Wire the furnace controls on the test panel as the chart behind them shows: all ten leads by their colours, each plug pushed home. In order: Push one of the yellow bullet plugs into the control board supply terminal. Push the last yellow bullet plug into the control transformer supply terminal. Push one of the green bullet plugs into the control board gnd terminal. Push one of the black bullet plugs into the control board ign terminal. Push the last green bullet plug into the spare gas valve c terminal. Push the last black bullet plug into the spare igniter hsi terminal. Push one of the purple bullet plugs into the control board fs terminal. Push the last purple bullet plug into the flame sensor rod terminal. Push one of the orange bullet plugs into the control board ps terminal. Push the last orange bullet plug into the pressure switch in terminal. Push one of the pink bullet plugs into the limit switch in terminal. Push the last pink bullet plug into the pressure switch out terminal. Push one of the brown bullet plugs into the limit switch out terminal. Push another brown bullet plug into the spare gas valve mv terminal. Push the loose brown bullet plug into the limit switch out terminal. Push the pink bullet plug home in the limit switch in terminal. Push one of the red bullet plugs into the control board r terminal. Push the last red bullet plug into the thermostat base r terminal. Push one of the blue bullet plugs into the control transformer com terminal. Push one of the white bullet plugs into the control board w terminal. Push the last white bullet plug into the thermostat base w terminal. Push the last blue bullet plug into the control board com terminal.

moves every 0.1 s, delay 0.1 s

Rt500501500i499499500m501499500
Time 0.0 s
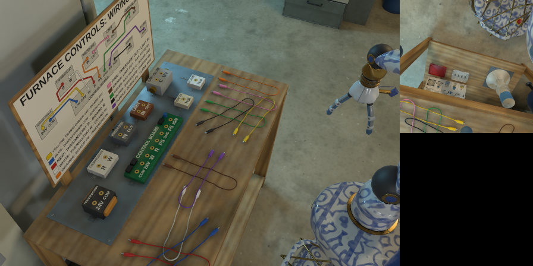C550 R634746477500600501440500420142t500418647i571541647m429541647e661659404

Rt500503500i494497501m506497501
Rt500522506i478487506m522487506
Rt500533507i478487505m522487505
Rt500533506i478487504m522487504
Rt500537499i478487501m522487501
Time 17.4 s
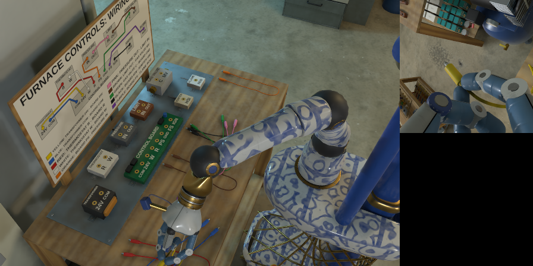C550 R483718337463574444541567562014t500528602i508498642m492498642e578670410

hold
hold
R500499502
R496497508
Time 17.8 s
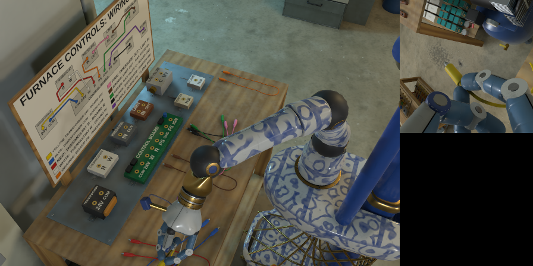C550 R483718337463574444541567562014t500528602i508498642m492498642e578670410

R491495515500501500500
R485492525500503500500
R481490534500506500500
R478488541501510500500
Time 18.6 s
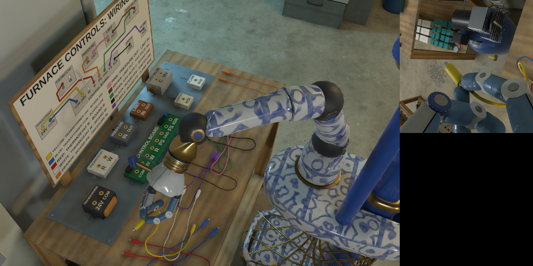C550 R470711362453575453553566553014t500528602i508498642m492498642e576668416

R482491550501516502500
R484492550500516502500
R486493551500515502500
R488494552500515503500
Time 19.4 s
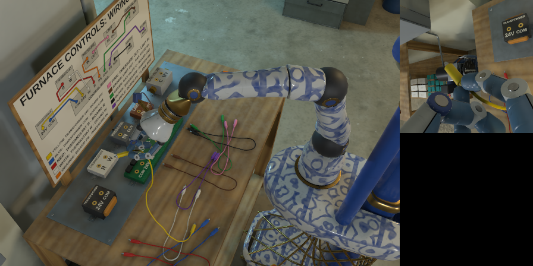C550 R457705407433571479567570524014t500528602i508498642m492498642e580664425

R504503553499515504500
R507505551499514504500e514494510
R510507548499512504500
R511507541499508503500
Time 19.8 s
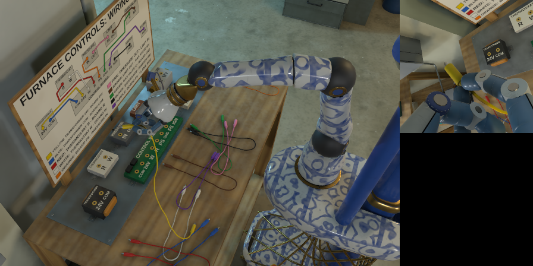C550 R458707430426566492566575508014t500528602i508498642m492498642e586661430

R510507534499505501500
R508506524500503500500
R507504516
R504501508
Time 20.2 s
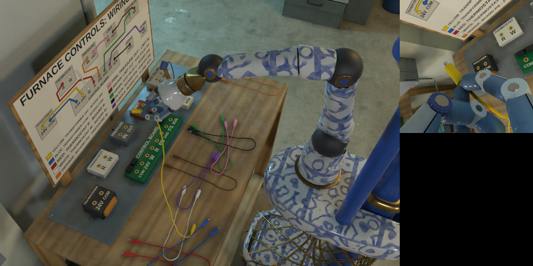C550 R462710445423564498564577501014t500528602i508498642m492498642e590659436

R501500503
hold
hold
hold
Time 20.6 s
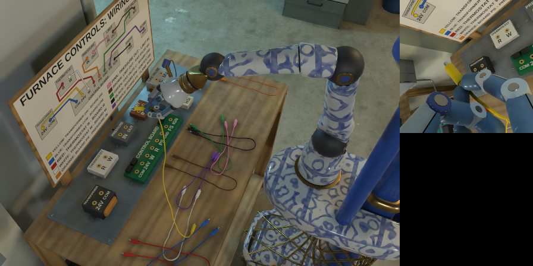C550 R463710447423564498564577502014t500528602i508498642m492498642e591659438

R499511500503497496500
R498522501507494491500
R497526501513488486500
R498524501517483482500
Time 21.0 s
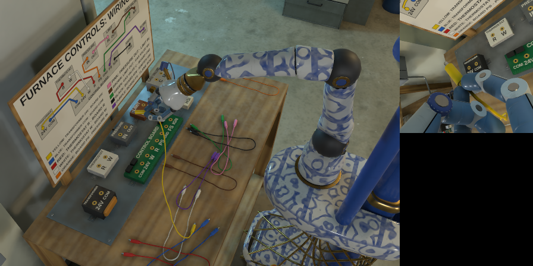C550 R463715447428569498569572508014t500528602i508498642m492498642e588660435

R498524501519477481500
R497525501520472482500
R498527502521467486500
R498529502521464490500
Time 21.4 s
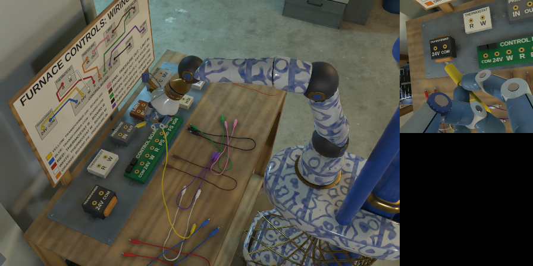C550 R462726447449586500575545549014t500528602i508498642m492498642e574665429

R498531502520463494500
R498532502519462496500
R498532503519461498500
R498531503520460499500
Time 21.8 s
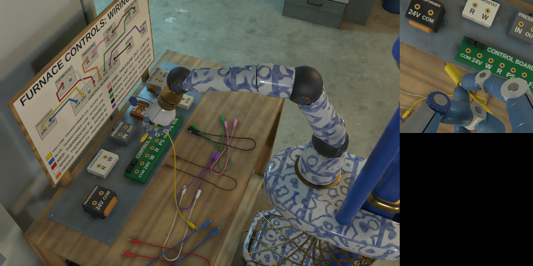C550 R462740448458591502538516591014t500528602i508498642m492498642e566668430

R498531503520461499500
R498531503520461498500
R497531504519461499500
R496531505520461500500
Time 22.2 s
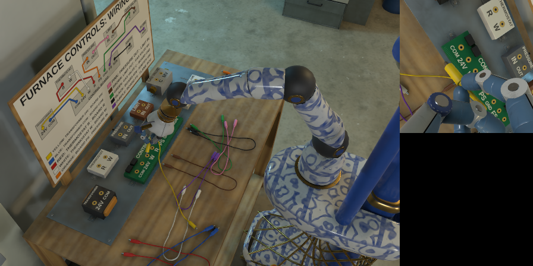C550 R461754449458591504481486597014t500528602i508498642m492498642e562670433

R495530507521462503500
R494528508521464505500
R491521512522467509500
R488514515523471513500
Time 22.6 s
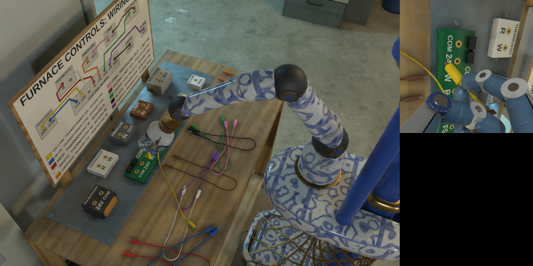C550 R458767452452587507435459564014t500528602i508498642m492498642e558672437

R488513514521477516500
R489517511519482516500
R490522508515488514500
R491524505511492511500
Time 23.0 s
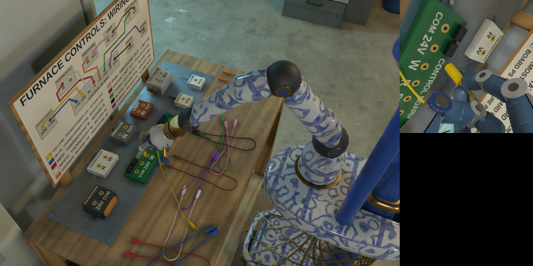C550 R452773458432572512431431522014t500528602i508498642m492498642e555674441

R493522504
R495517503502499503500
R498509502
R500503501
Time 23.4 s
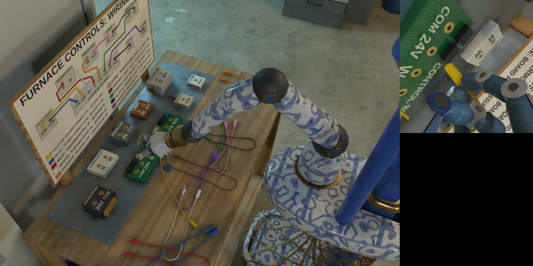C550 R449782459424564513437423510014t500528602i508498642m492498642e548680441

hold
hold
R500500500500500499500
R499503500499500496500
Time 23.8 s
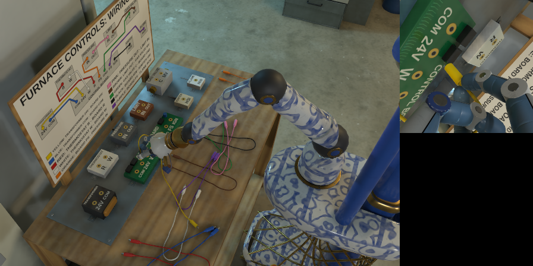C550 R449783460424563513437423509014t500528602i508498642m492498642e548681441

R499506500499500494500
R499507500499500493500
R500507499499500493500
R499506500
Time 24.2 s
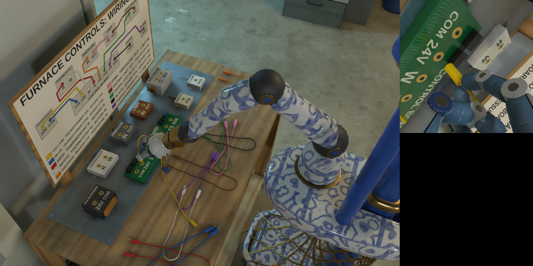C550 R448785460429569513432428510014t500528602i508498642m492498642e547682442

R499506502499500498500
R499506502
R500506501
R502507499
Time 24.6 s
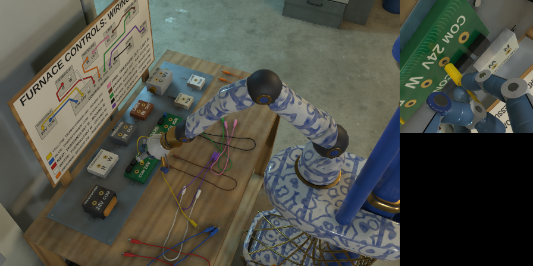C550 R448788460432572512429431511014t500528602i508498642m492498642e545683443

R504509499
R503511500
R502512501
R503512499
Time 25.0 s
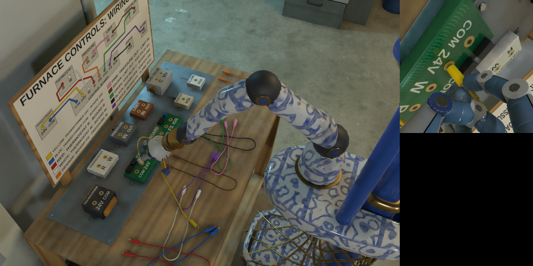C550 R449790460431572512429430511013t500528602i508501642m492501642e544684443

R504511498t500500499
R502508499
R499506500i484493490m517493489
R497502501t500500501
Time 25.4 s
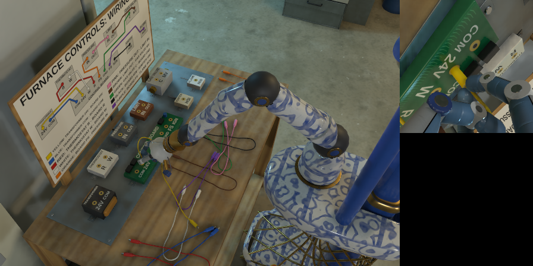C550 R450792460431571512430430511015t500528601i508504643m492504643e544685443

R496499501
R497496501m516494490
R498494500
R499495500
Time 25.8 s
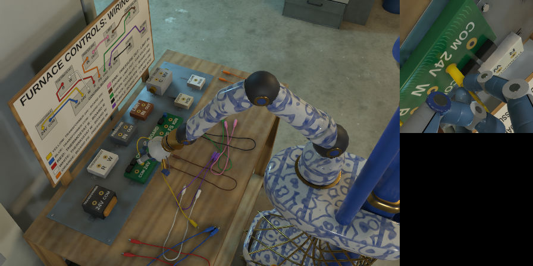C550 R449791460432572512429431511013t500528602i508500642m492500642e544684443

R499496500
hold
hold
Rt500500499i505504502m495504501
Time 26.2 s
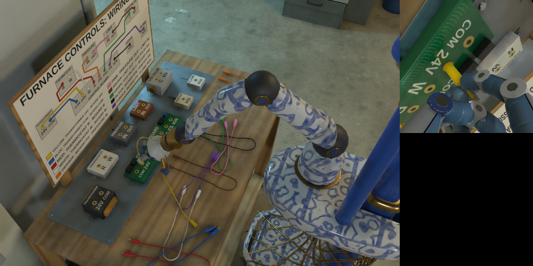C550 R448790460432572512429431511014t500528602i507497641m492497641e544684443

Ri512507502m488507502
Rt500500501i510506501m489506501
Ri512508502m488508503
Ri502505503m499505503
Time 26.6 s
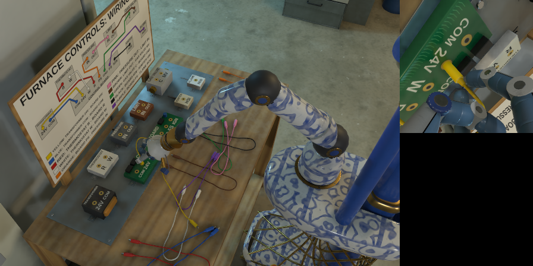C550 R448789460432572512429431511024t500528601i515502643m484502643e544684443

Ri497504503m504504503
Rm506501502
Rt500500498i495501501m505500501
hold
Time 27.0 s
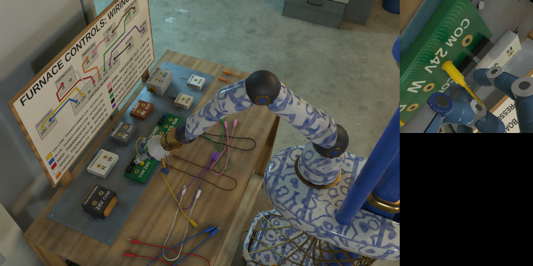C550 R448790460432572512429431511027t500528603i516507646m484508646e544684443

hold
R508494498
R516487496
R523479492499501497500t500500501
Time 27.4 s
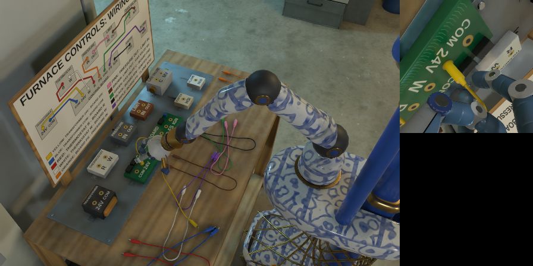C550 R449789460432572512429431511024t500528601i514508646m486507646e545683443

R526475488497502492500
R523476485493503483500
R517480483489505475500t500500501
R513484476486508471500
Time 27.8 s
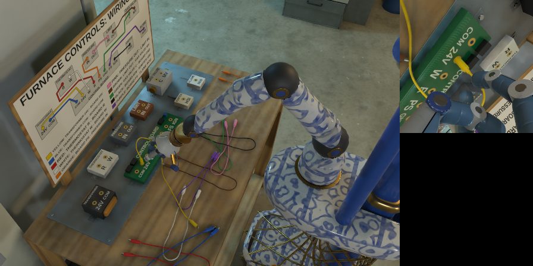C550 R460780455441580510421440516024t500528602i513508646m486507646e556674441

R513486468484511470500
R517491457483515471500
R520498450484518473500
R521506446486519473500
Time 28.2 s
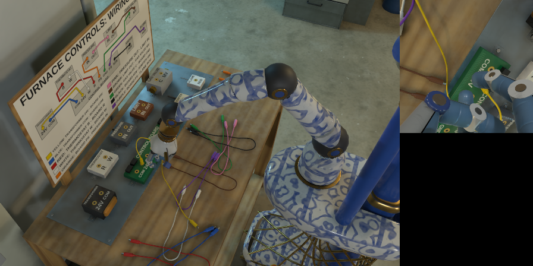C550 R467775441479598496410482539024t500528602i513508646m486507646e553676440

R521513448486518471500
R519520456486515471500
R516523464486512472500
R512522474485507474500
